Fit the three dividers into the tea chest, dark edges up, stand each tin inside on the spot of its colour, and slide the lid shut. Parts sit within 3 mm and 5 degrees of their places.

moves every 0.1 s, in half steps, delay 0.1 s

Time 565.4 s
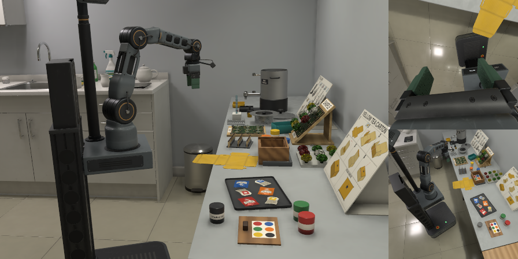C514 R498578760500600500523500403094e437515703

hold
R500494500
R500480500e500482500
R500464500e500464500
R500456500e500456500
R500458500e500458500
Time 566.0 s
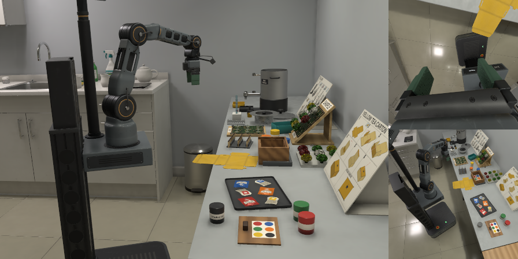C514 R498573760500600500523500403094e436511703

R500466500e500460500
Re500476500
hold
hold
hold
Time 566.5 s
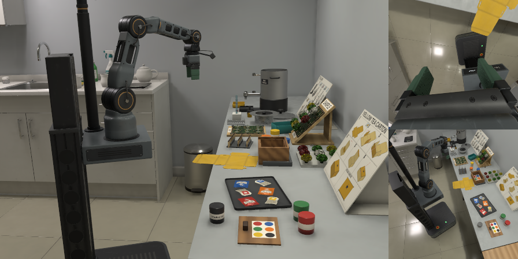C514 R498568760500600500523500403094e437504703

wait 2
B500500496
B500500487
B500500475
R501498498 B500500465
B500500456
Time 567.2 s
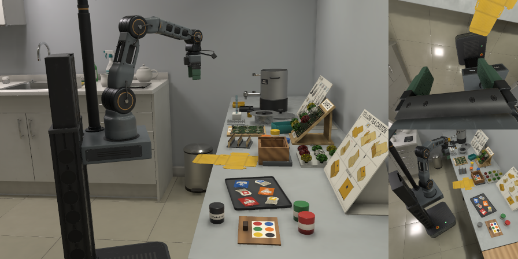C514 R501567756500600500519500402094e437504702

R501500498 B500500448
B500500441
R501500498 B500500435
B500500429
B500500424
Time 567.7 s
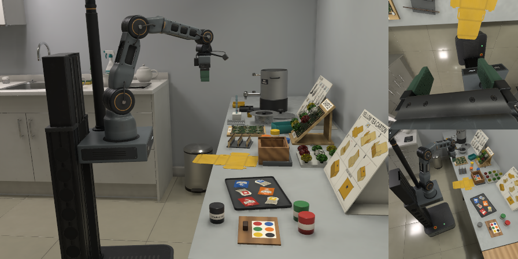C514 R514567735500600500499500400094e440504695

R500500497 B500500422
B500500419
B500500418
B500500419
B500500423
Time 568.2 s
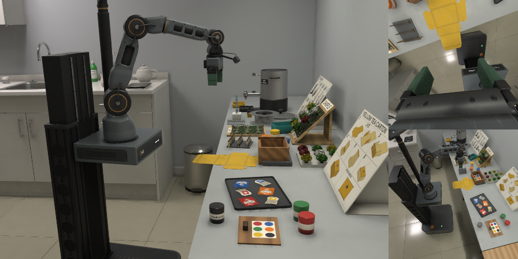C514 R524567700500600500470500405094e442504683

B500500426
B500500430
B500500437
B500500444
R502500501 B500500452
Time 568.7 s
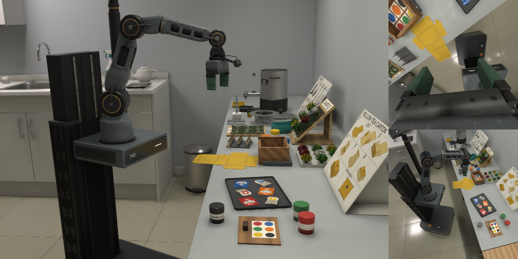C514 R524567667500600500445500416094e441504673

R502500501 B500500461
B500500471
B500500480
R499500502 B500500491
R500500503 B504500503
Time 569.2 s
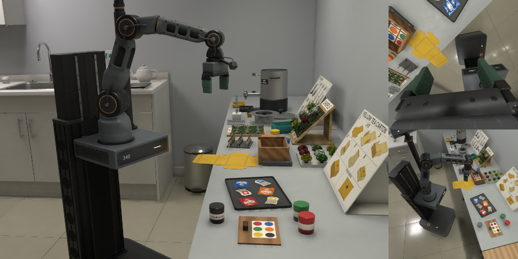C514 R521567651500600500435500424094e439504668

B514500516
B526501531
R504502498 B537502545
B547502556
R502500501 B555503562
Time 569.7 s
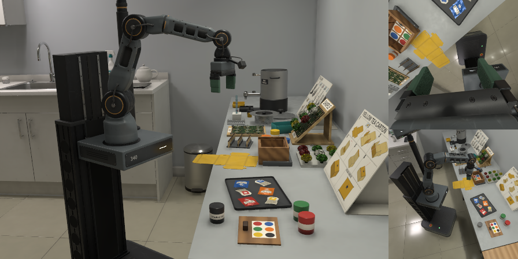C514 R531567655500600500441500419094e448504665

B560504569
B563504574
R500500503 B564504573
B562504570
B558504567
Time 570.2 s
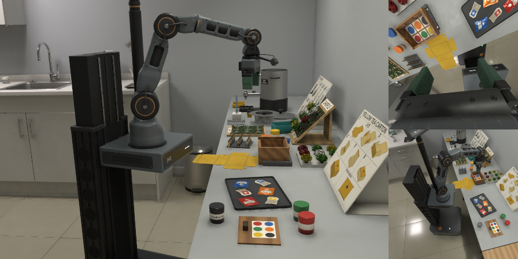C514 R561567671500600500463500407094e478504658

B551503558
B542502546
B531502534
R498498499 B519501522
R496498499
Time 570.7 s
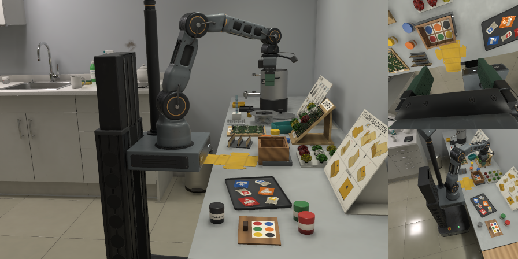C514 R581567688500600500483500401094e502504659

R498498496
hold
hold
R500502503500498500460 B500500500
R493510512500494500460
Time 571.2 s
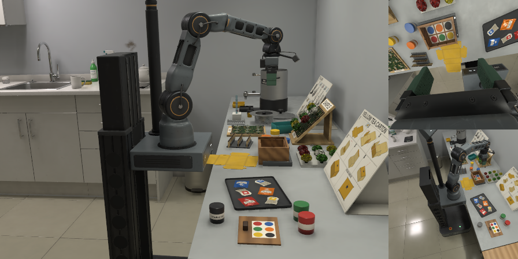C514 R582567689500600500484500401094e504504659

R487520526500488500460
R482534545500478500500
R475544560500472500500
R470554569500466500460
R467556573500464500500
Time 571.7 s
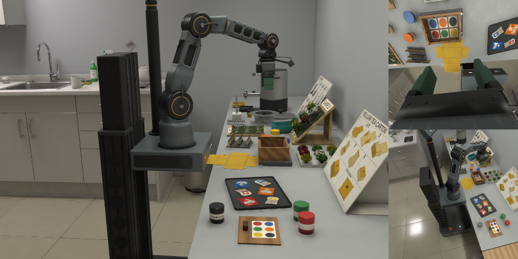C514 R578574698500600500500500400075e504504662

R465558575500464500500
R465560575502462501500
R467558576503462500500
R467558576501464498500
R465560575500464500500
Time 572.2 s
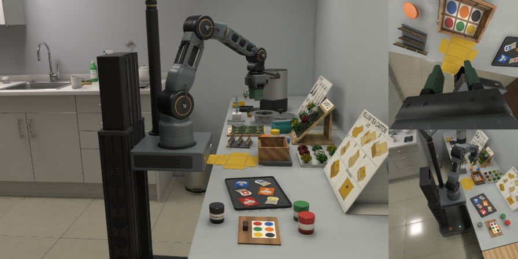C514 R568590718500600500534500406044e507507670

R465560575502462501500
R467558576502462501500
R467558576500464500500
R467558576500464500500
R467558576503462500500
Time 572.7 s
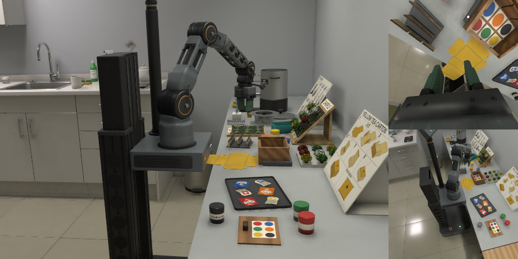C514 R559606738500600499564500423044e510514684

R467558576503462500500
R467558573500464500500
R469556567500464500500
R472554560502464501500
R479552552503468500500
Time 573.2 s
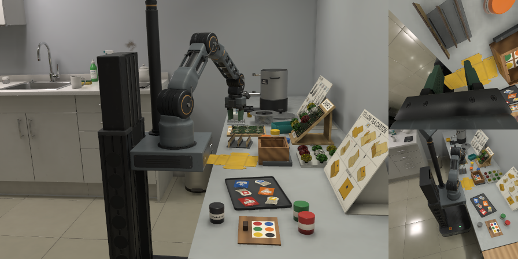C514 R549622758500600499587500450044e512525699

R483552543501472498500
R487546528500478500500
R492538517502486501500
R497522507502494501500
R499508502500498500500
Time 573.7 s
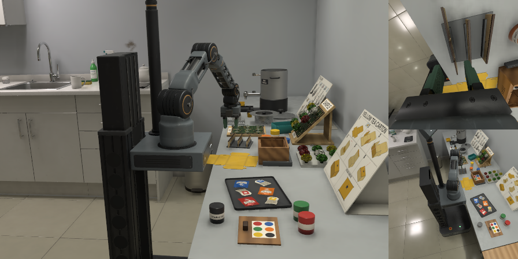C514 R545635768500600500596500472044e512535708

hold
hold
hold
R501518498501500498478
R503538497
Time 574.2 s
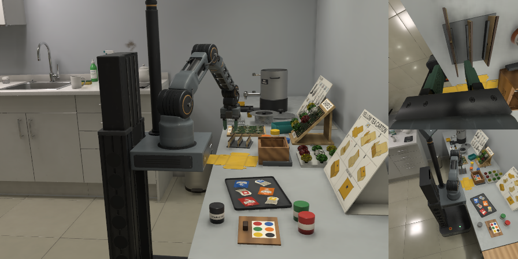C514 R545637769500600500596500473044e512536709

R503550497
R501550498
R500546497
R500538500
R500522500
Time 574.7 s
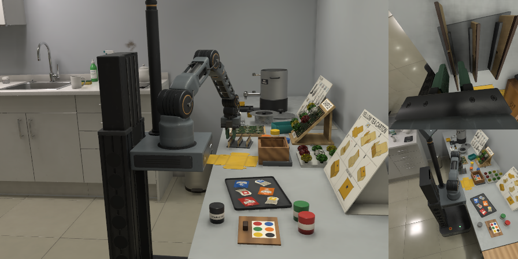C514 R545650768500600500596500473022e514542712

hold
hold
R500498500500500500478
hold
hold
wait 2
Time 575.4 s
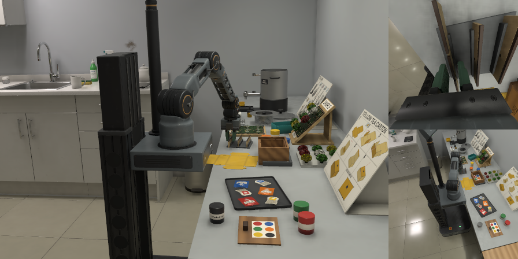C514 R545651768500600500596500473017e515544713

hold
hold
hold
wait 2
R500476500
R500452500
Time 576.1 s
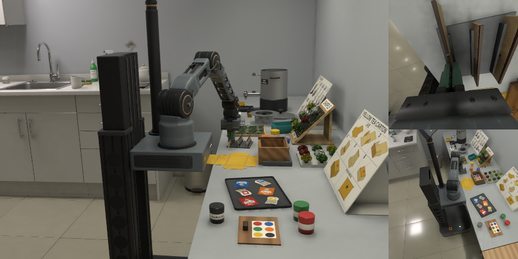C514 R545651768500600500596500473003e515544713

R500440500
R500446497
R501468498
R500490500
hold
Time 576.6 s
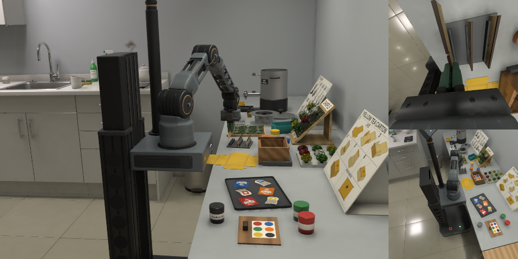C514 R545639768500600500596500473003e513537709

hold
R501482498
R503462497
R507442488500498500500
R514430476500496500500
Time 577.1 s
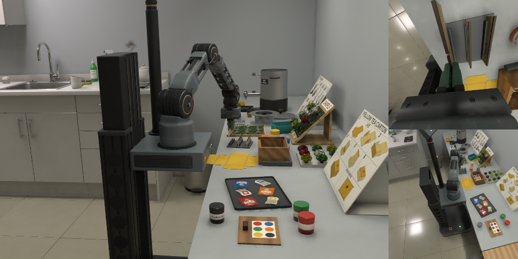C514 R545635768500600500596500473003e512534708

R528430456500494500500
R540442437499494502500
R550464422499496502500
R555482416500496500500
R556494412498496499500
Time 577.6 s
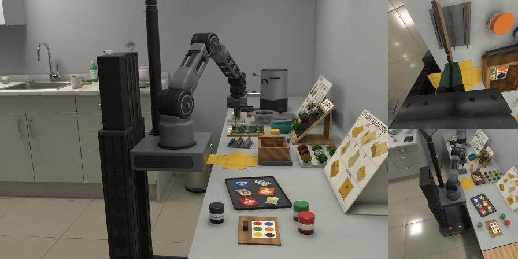C514 R554619755500600500597500477003e513523696

R556498412498496499500
R558502413498496499500
R558500413500496500500
R556500412500496500500
R556500412498496499500
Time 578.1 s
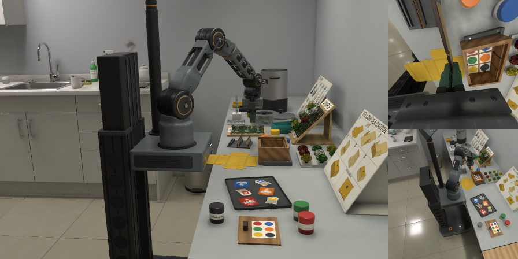C514 R570619731500600500598500481003e519519685

R556506412498494499500
R555516416
R546532427500496500500
R535544444498496499500
R522546466498496499500
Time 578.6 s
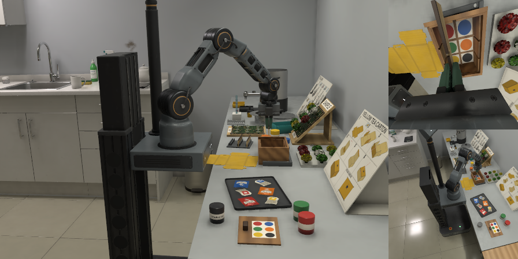C514 R585622708500600501599500485003e527520676

R511538486
R504522495
hold
hold
hold
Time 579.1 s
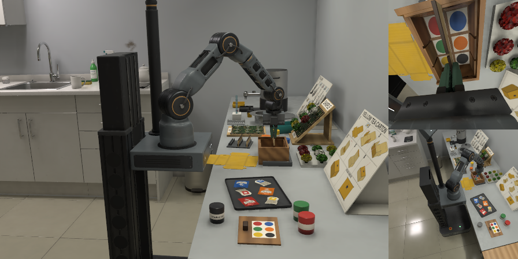C514 R588630704501600500599499487003e531524676

R497500500496498502500
R497504500490498502500
R497508500
R500510500
R500508500
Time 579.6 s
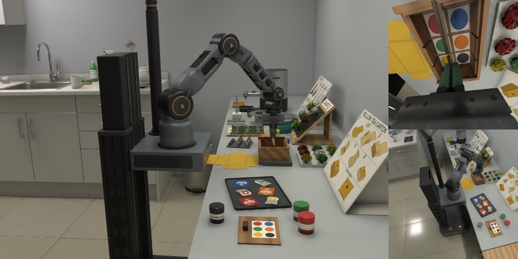C514 R587631704500600496599500488003e532525677

R500506503
R500506503
R500510500503500500500
R500512500506500499500
R500512497508500499500
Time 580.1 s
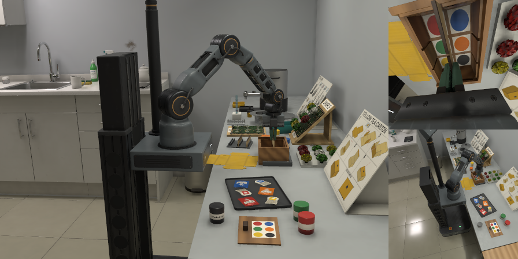C514 R588634704500600497599500488003e533526677

R500512497
R500516500
R499528502
R500542500
R500550500
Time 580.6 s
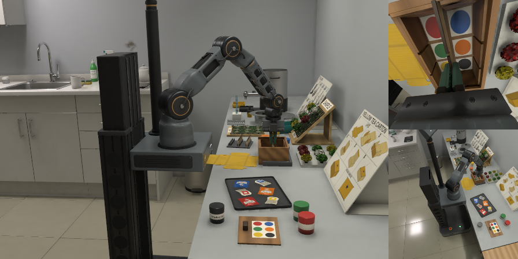C514 R588639704500600500599500488003e535528677

R500548500
R500538500
R498526499
R498514499
hold
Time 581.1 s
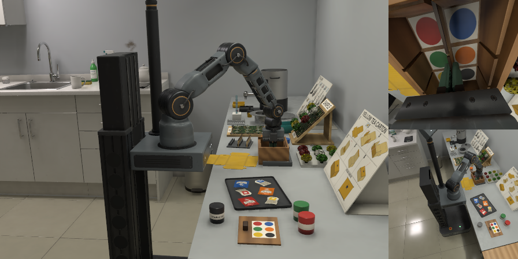C514 R588650704500600500599500488003e539534679

hold
R500502500500500500514
hold
hold
hold
hold
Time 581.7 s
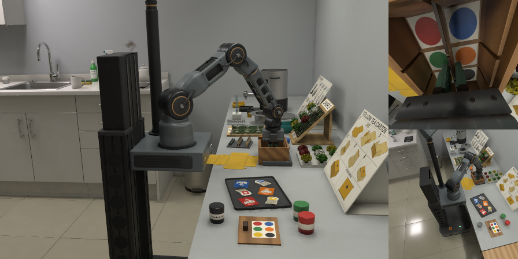C514 R588650704500600500599500488017e539535680

hold
hold
hold
R500482500
R500462500
R500438500
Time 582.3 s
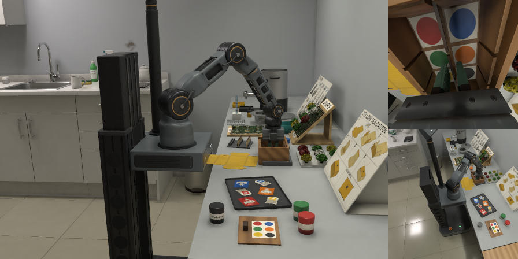C514 R588648704500600500599500488017e539534679

R496424505500500500528
R482428532500502500500
R467444560499506502500
R457468581499508502500
R453486590500506500500
